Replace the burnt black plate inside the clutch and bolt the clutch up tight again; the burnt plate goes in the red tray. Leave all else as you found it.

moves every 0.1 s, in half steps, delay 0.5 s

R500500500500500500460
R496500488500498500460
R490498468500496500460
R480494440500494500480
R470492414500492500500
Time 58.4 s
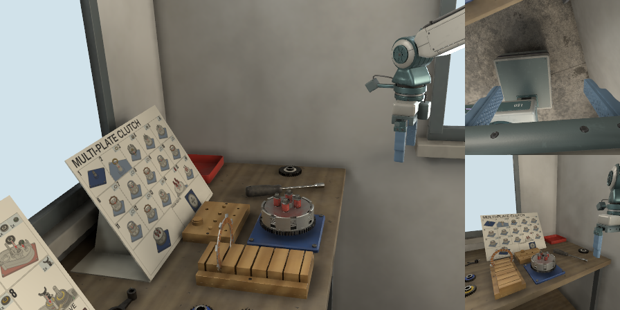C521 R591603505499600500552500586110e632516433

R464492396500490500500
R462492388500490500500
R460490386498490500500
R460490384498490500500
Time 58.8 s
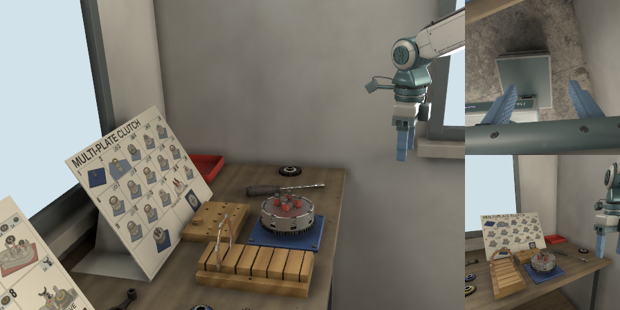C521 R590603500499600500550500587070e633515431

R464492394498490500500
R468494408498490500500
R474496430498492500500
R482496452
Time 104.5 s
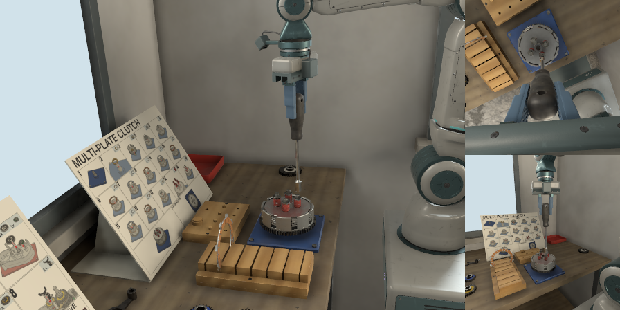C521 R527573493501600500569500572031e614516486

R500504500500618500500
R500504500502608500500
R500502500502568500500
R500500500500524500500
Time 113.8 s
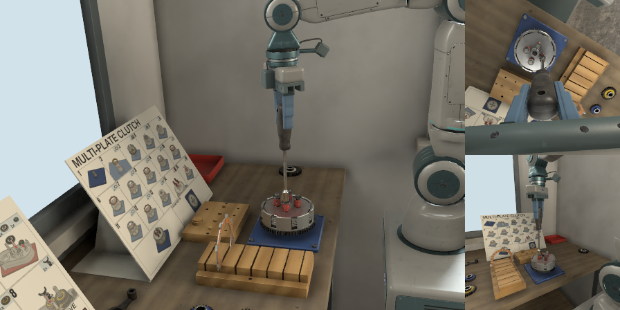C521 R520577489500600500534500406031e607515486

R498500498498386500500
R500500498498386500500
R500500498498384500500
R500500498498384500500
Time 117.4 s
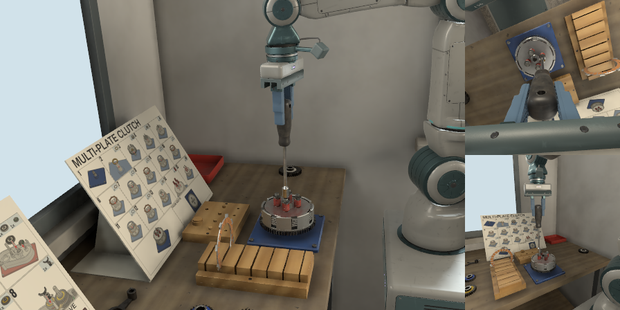C521 R519575489500600500447500415031e607515489

R500498500500616502500
R500498500500616502500
R500500500500616500500
R500500500500616498500
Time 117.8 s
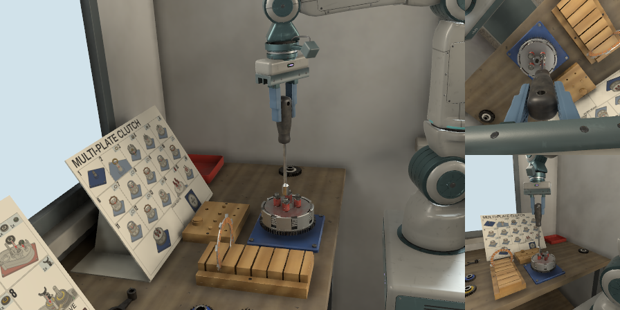C521 R519573489500600500415500447031e607515489

R500500500500618500500
R500498500502618500500
R500498500500616500500
R500500500500616500500
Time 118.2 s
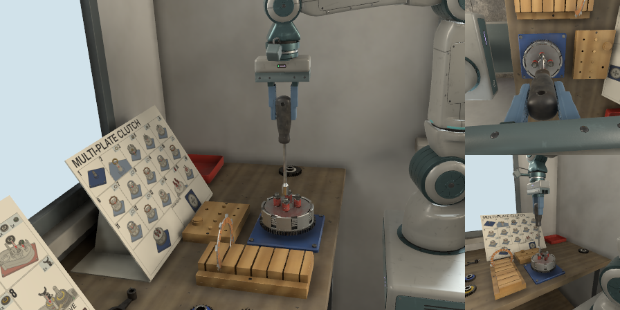C521 R519573489499600500405499530031e607515488

R502500500500618500500
R502498500502618500500
R500500502500616500500
R500500500500616500500
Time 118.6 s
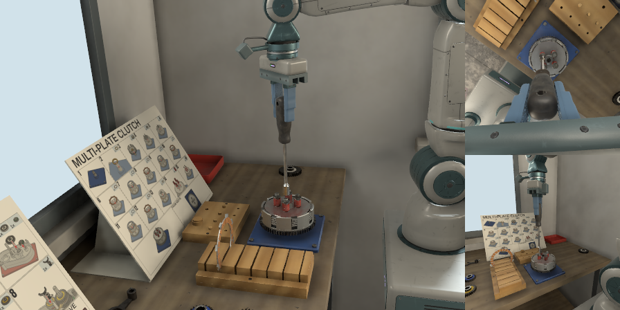C521 R519573488500600500462500593031e607515488

R500500500500616500500
R500498500502616500500
R500498500502618500500
R500500500500618500500
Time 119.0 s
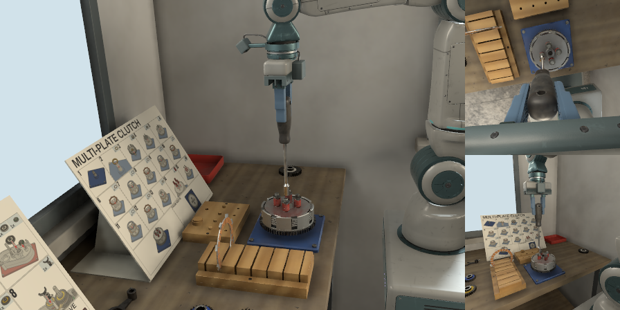C521 R520573488500600500547500588031e607515487

R500502500500616502500
R500502502500616502500
R500502500500618500500
R500504500500610500500
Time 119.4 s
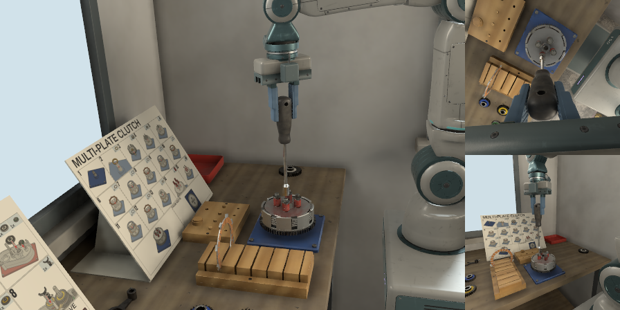C521 R519573488500600500598500522031e607515487

R500502500500568500500
R500500500500524500500
hold
hold
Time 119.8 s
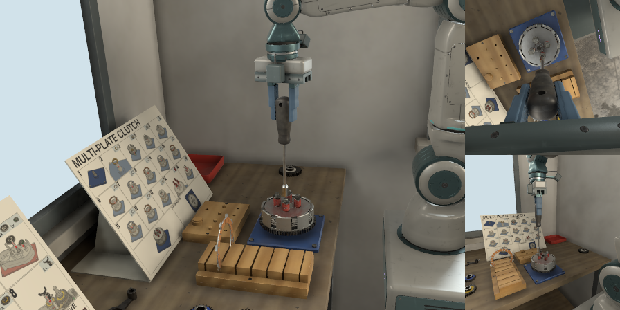C521 R519574489500600500579500439031e607515486

R502500500500500500500
hold
R504504502
R504508502
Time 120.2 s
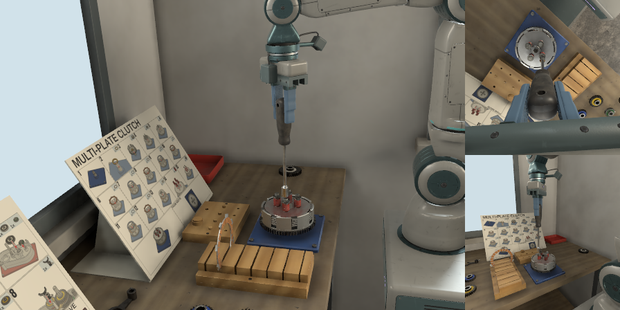C521 R519574489500600500548500412031e607515486

R502510502
R500510500
R500508500500492500500
R500504500500452500500
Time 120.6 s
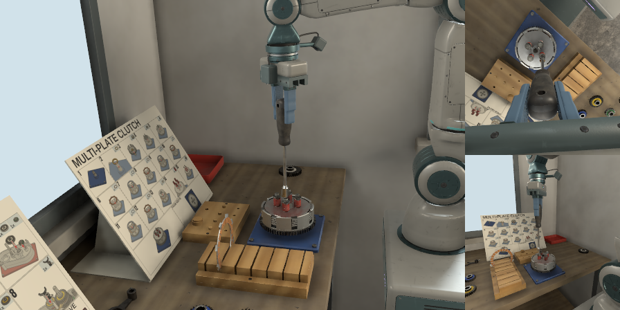C521 R520575488500600500548500412031e607515486

R500502500500406500500
R500500500500384498500
R500500498500382498500
R500500498498380498500
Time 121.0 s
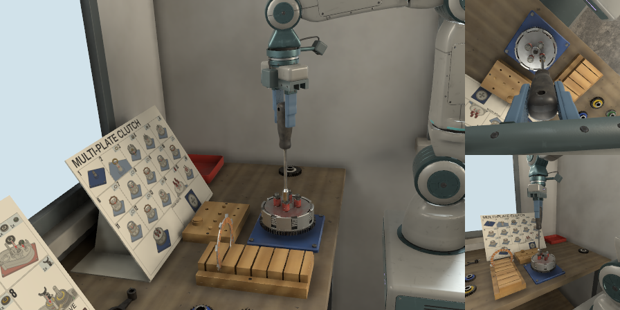C521 R520577489500600500548500412031e607515486

R500500500498380498500
R500500500498380498500
R500500498498380498500
R502500498498380498500
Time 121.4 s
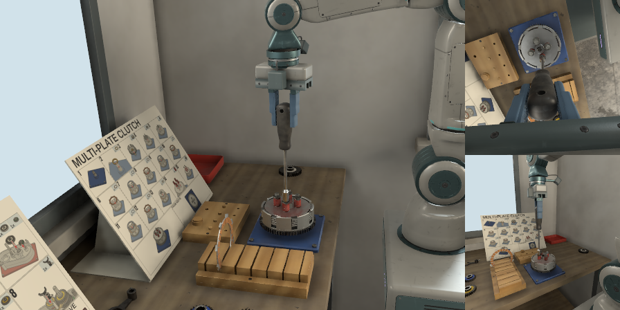C521 R520577489500600500593500462031e607515486

R502500500498380498500
R502500500498380498500
R502500500498382498500
R500500498500380498500
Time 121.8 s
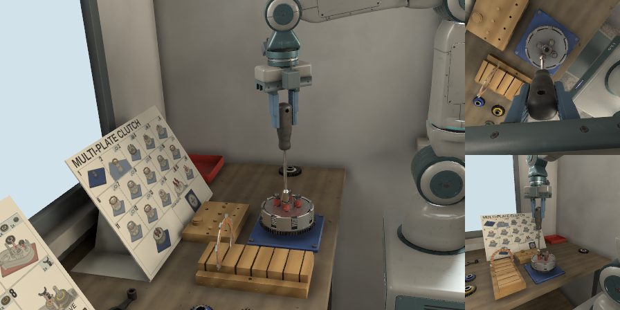C521 R520577489500600501587500549031e607515487

R500500498500380498500
R502500500500380498500
R502500500500380498500
R502500500500380498500
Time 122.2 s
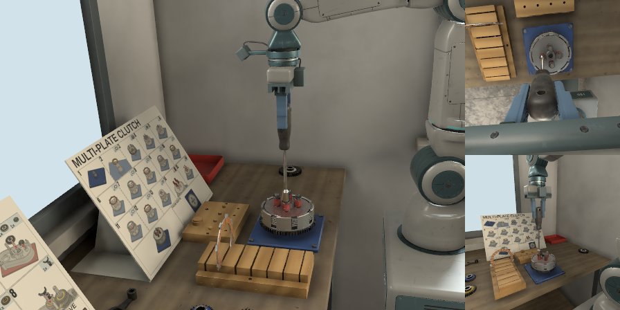C521 R520577489499600500517500599031e607515487

R500500500500380498500
R500500502500382498500
R502500500500380498500
R502500500500380498500
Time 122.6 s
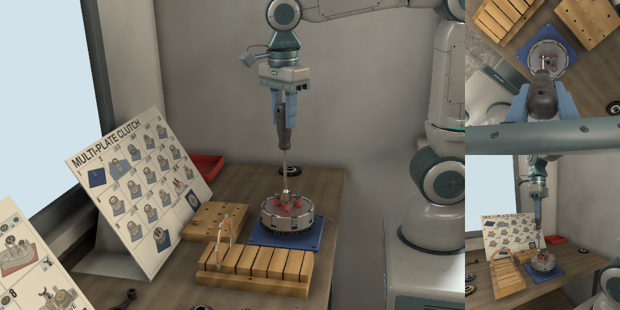C521 R520577488499600500434499575031e607515488

R502500500500380500500
R500500500500380498500
R500500500500388498500
R500500500500430500500
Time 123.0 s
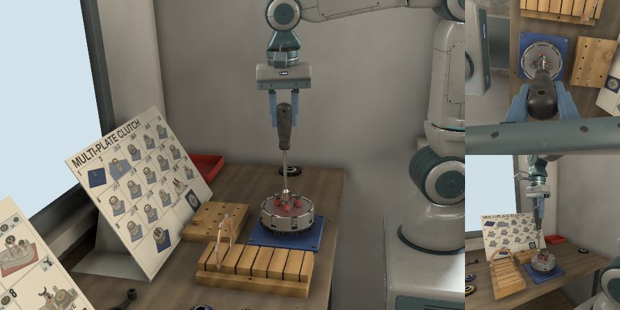C521 R520577488500600500400500496031e607515488

hold
R500500502500496500500
hold
hold
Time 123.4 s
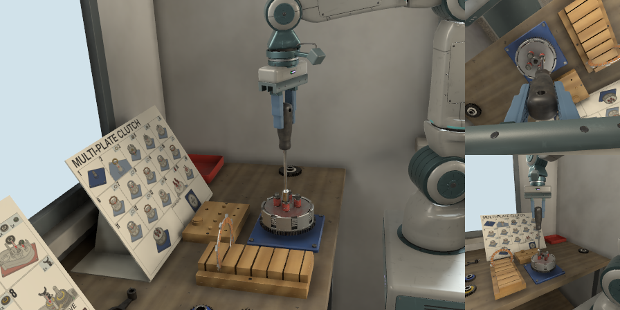C521 R520577488500600500441500420031e607515489

R500500500500508500500
R500498500502514500500
R500494500
R500490500
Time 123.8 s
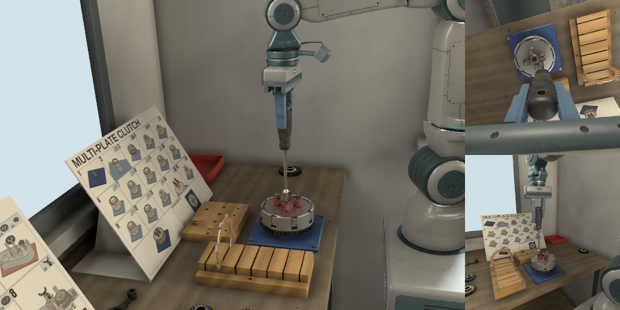C521 R520577488500600500459500409031e607515489

R500488502
R500488502
R500488500
R500488500500508500500
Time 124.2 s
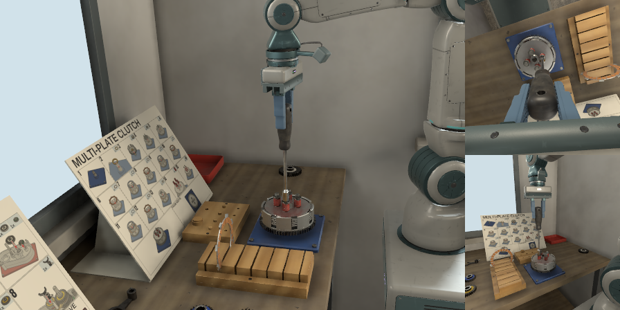C521 R520577488500600500453500412031e607515489

R500492500500548500500
R502496502500590500500
R502500504500608500500
R502500506500612500500
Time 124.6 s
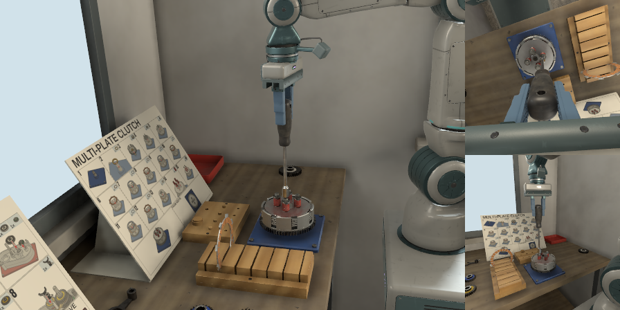C521 R520575489500600501453500412031e607515489

R502500508500612500500
R502498508502612500500
R502498508502612500500
R502500510500612500500
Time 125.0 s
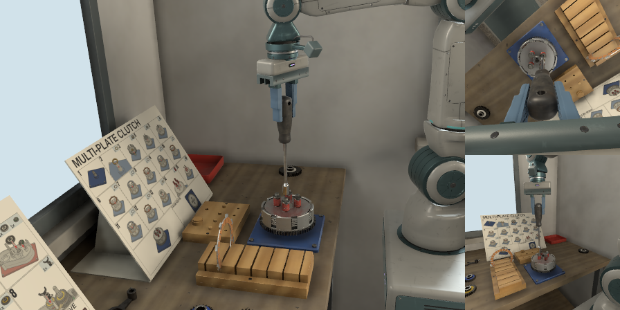C521 R520573489500600500419500441031e607515489

R502500512500614500500
R504498514502614500500
R504498514502612500500
R504500514500612500500
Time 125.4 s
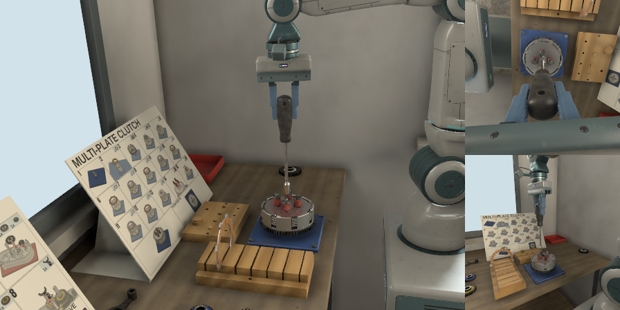C521 R520573490500600500402500520031e607515489

R502500514500612500500
R502500512500614500500
R504500512502614500500
R504500514502612500500
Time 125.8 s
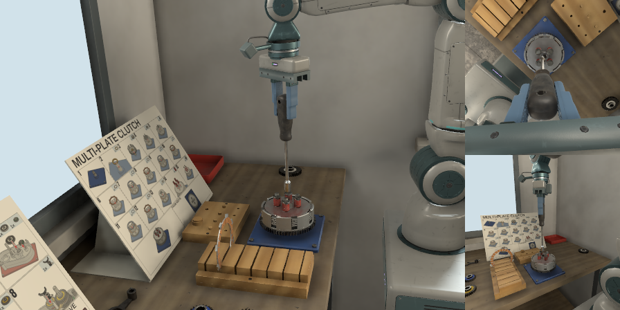C521 R521573493500600501450500587031e608515488

R504498514500612500500
R502498510500612502500
R502498510502614500500
R502500510502614500500
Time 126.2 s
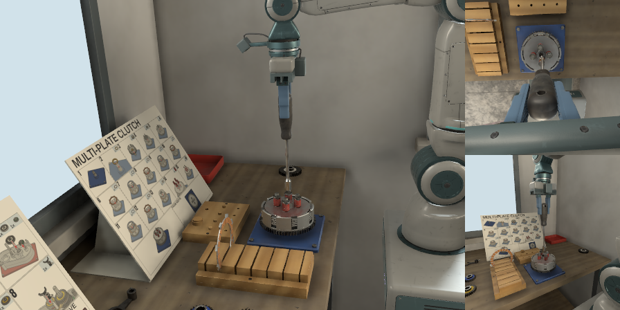C521 R521573496501600500532500595031e608515488

R502500508500612500500
R502500506500612500500
R502502504500614500500
R500504502502614500500
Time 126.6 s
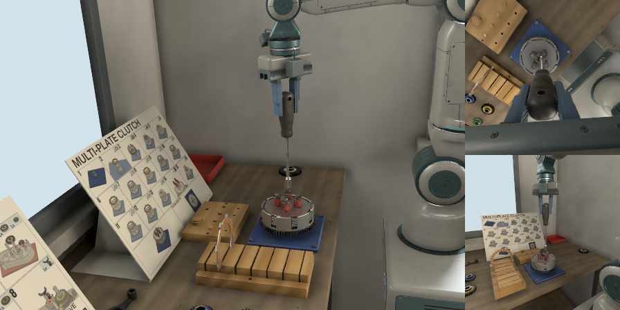C521 R522573498500600500592500540031e608515487

R502504500502612500500
R500504502500604500500
R500502500500566502500
hold
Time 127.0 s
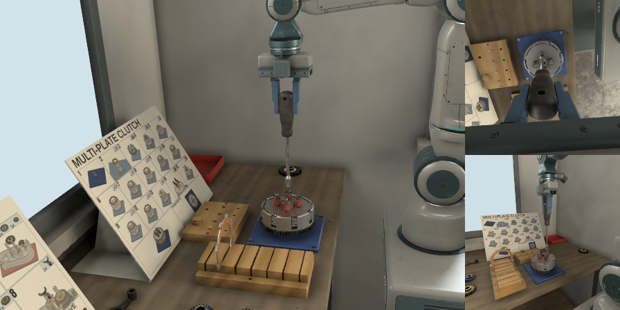C521 R522573500500600500591500458031e608515487

R500498500500504500500
hold
hold
R502502500500502500500
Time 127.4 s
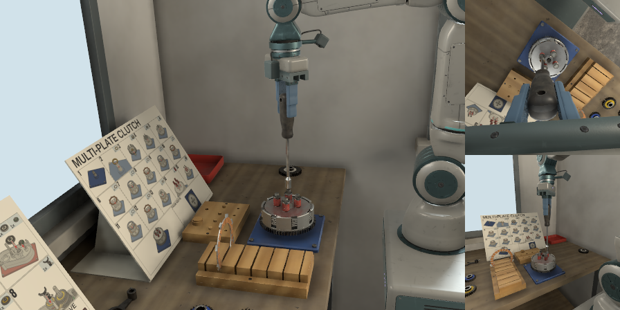C521 R522575500500600500535500406031e608515486

R502504502500504500500
R502506502
R500508500
R500510500
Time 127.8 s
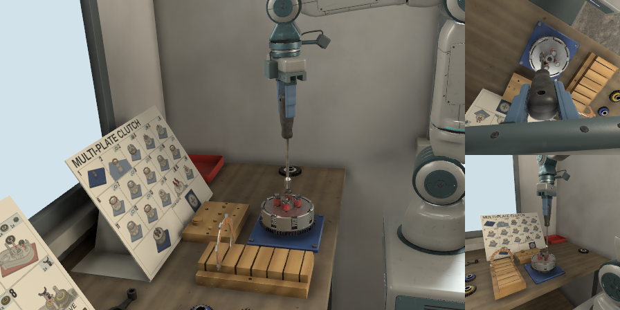C521 R522575500500600500530500405031e608515486

R500510500500492500500
R500506500500454500500
R500502500500412500500
R500500500500392500500
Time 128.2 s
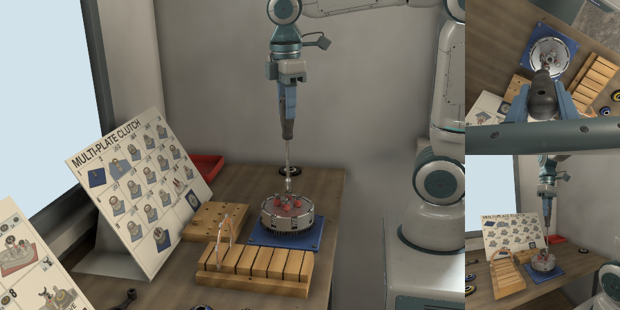C521 R522576501500600500529500404031e609515486

R500500500500386500500
R500500500500386500500
R498500500500386500500
R498500500500384500500
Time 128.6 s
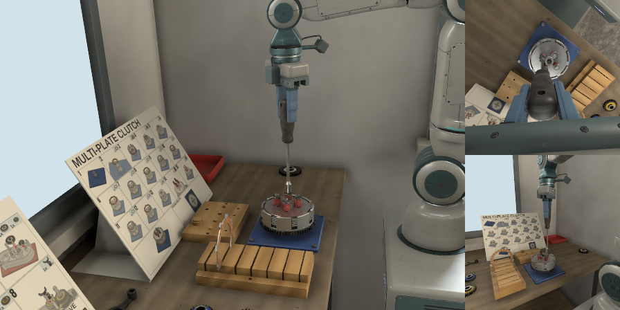C521 R522577500500600500549500413031e608515486

R498500500498384500500
R500500500498386500500
R500500498500386500500
R500500498500386500500
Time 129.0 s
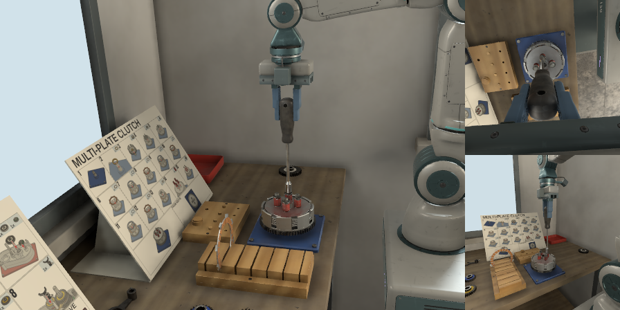C521 R522577500500600500597500477031e609515486

R500500500498386498500
R500500500498386498500
R500500500500386498500
R500500500500386498500
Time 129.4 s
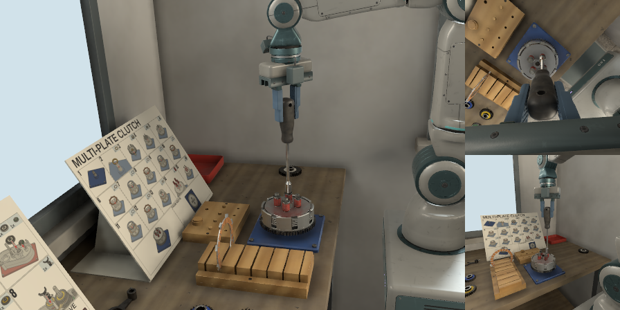C521 R522577501500600500582500557031e609515487

R500500500500388498500
R500500500500388498500
R502500500500386500500
R502500500500386500500
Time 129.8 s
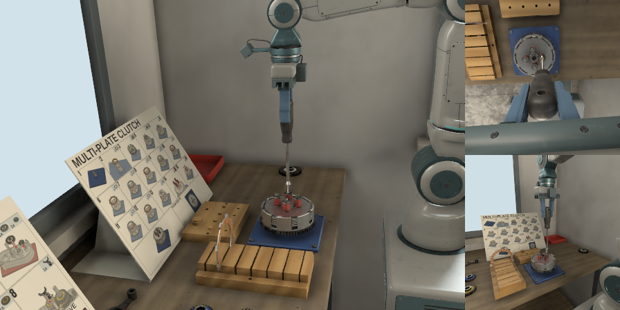C521 R522577500499600500513500599031e609515488

R500500500500388498500
R500500500502386498500
R500500500500386500500
R500500502500388500500
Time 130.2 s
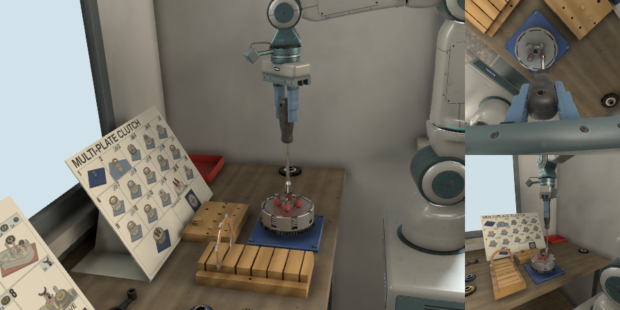C521 R522577500500600500436500577031e609515488

R500500502500388500500
R500500500500388500500
R500500500502394500500
R500500500502432500500
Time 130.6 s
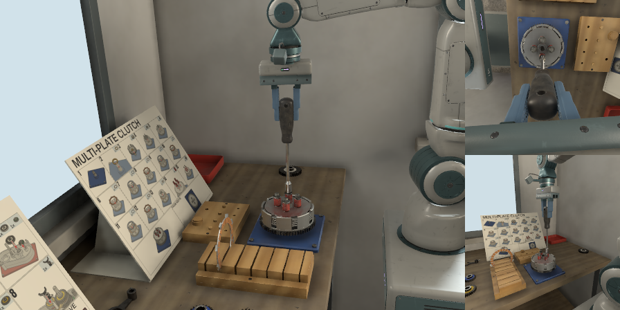C521 R522577500500600500400500503031e609515489

hold
hold
hold
R500500502500506500500
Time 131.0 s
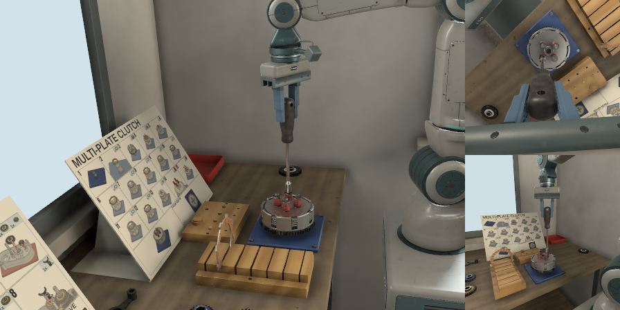C521 R522577500500600500430500429031e609515490

R500498502500512500500
R500494500502510500500
R500490500
R500486500
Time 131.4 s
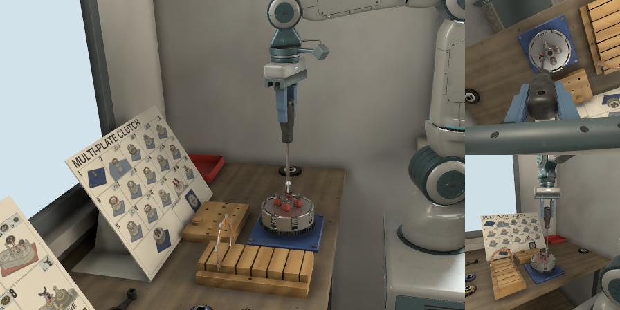C521 R522577500500600500445500417031e609515490

R500486502
R500488500
R500488500500510500500
R500492500500550500500
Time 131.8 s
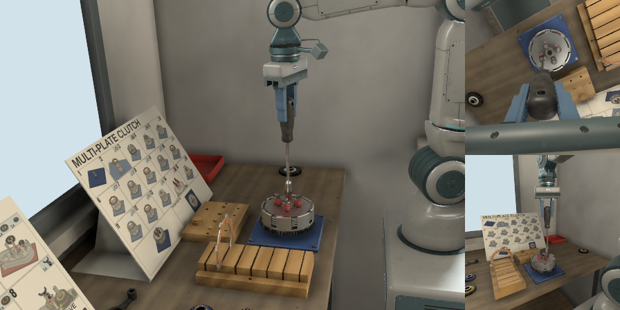C521 R522577500500600500440500420031e609515490

R500498500500592502500
R500500500500612502500
R500500500500616500500
R500498500500616500500
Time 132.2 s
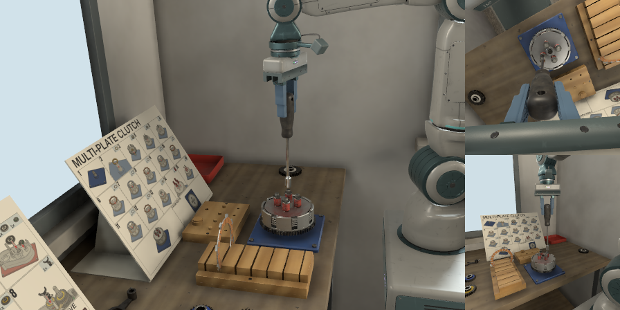C521 R522574500500600501439501421031e609515490

R500500500500616500500
R502500500500616500500
R500500500500616500500
R500498500500616500500
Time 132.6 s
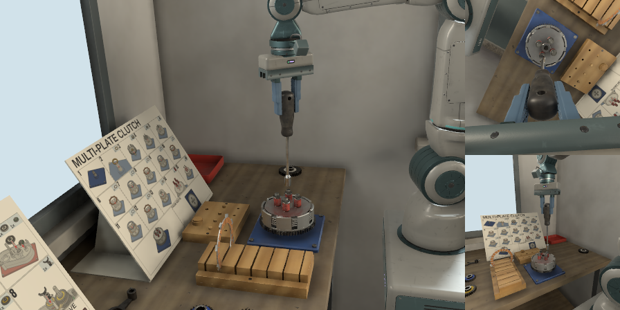C521 R522573500499600500403500476031e609515489

R500498500500618500500
R500500500500618500500
R500500500500616500500
R500500500500616500500
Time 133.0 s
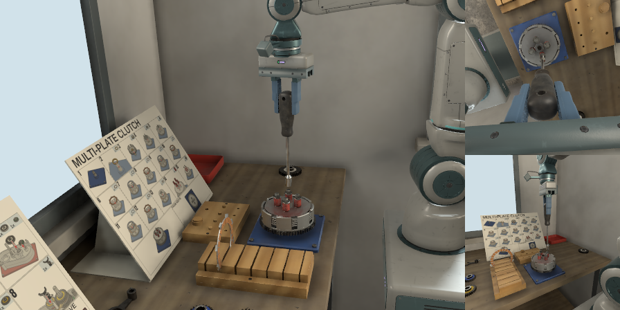C521 R522573500500600500419500558031e609515489

R500498500500618500500
R500498500500618500500
R500500500500616500500
R500500502500616500500
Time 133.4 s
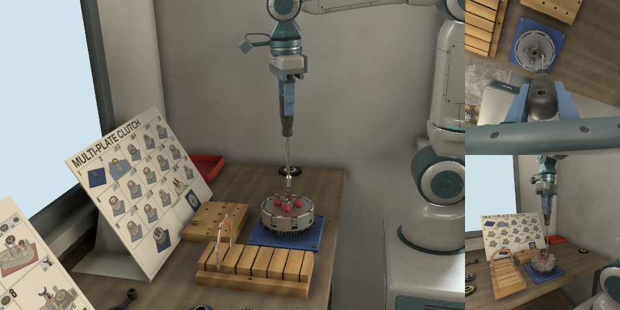C521 R522573500500600500493500600031e609515488

R500500502500616500500
R500498500500616500500
R502498500502618500500
R502500500502618500500
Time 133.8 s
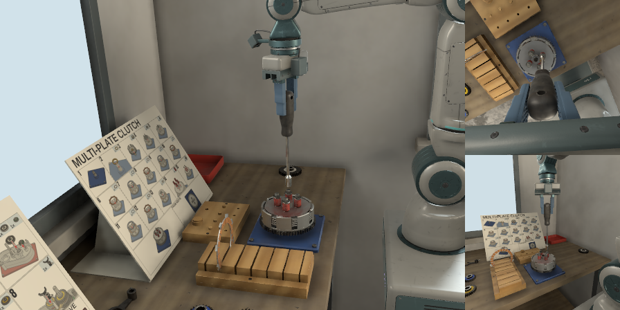C521 R522573500500600500572500570031e609515487

R500504500500618500500
R500504500500616500500
R500504500500608500500
R500502500500568500500
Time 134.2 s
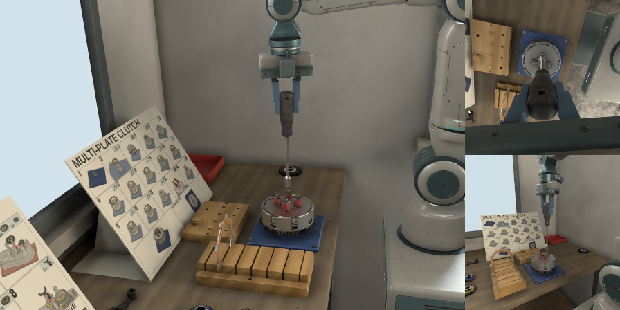C521 R522573500500600500600500490031e608515487

R500500500500526500500
hold
R500498500
hold
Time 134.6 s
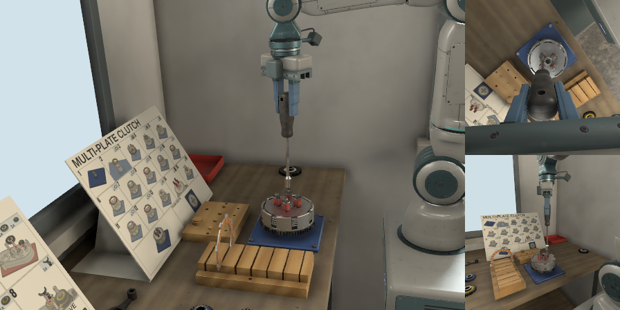C521 R522574500500600500549500413031e608515486

R500502500
R500504500
R500506500
R500510502
R500510500
